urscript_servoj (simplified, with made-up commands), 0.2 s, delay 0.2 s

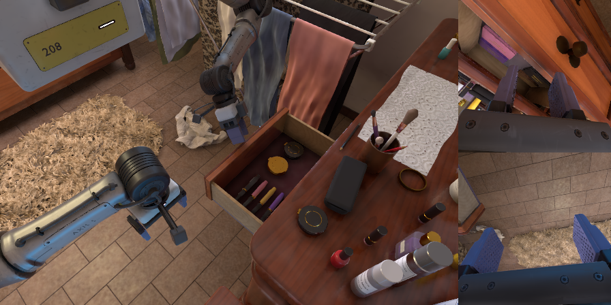R joints 49 33 -73 118 56 -99 77, 391 -102 198, 0 0 -100, 0 -100 0, 94. L joints 14 58 -66 134 -1 -68 113, 337 226 141, 61 -10 -79, -41 81 -41, 43. Torso joints 373. Base. Camera 670 -190 782, -39 44 -81, 74 68 1
right: servoj([0.8467, 0.5754, -1.2720, 2.0635, 0.9818, -1.7252, 1.3486])
right: rq_move(0)
left: servoj([0.2523, 1.0184, -1.1485, 2.3413, -0.0164, -1.1815, 1.9775])
left: rq_move(140)
set_torso([0.373])
set_base([0.000, 0.000, 0.0000])

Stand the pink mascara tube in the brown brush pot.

right: servoj([0.8452, 0.5756, -1.2729, 2.0623, 0.9803, -1.7233, 1.3477])
left: servoj([0.3778, 0.8200, -1.0401, 2.2503, 0.3495, -1.4036, 2.1546])
set_torso([0.374])
set_base([0.000, 0.000, 0.0001])
